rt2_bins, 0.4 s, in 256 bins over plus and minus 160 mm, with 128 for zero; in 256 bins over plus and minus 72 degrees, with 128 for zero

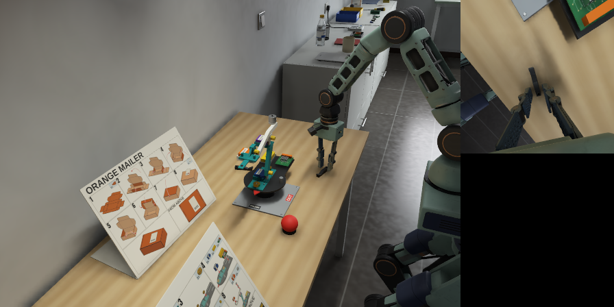R 442 -169 36, -1 0 -100, 96 -29 -1, 28. Base. Camera 164 1162 865, 40 -77 -50, -90 -44 -4

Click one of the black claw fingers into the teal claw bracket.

0 128 128 119 128 128 128 204 128 128 128
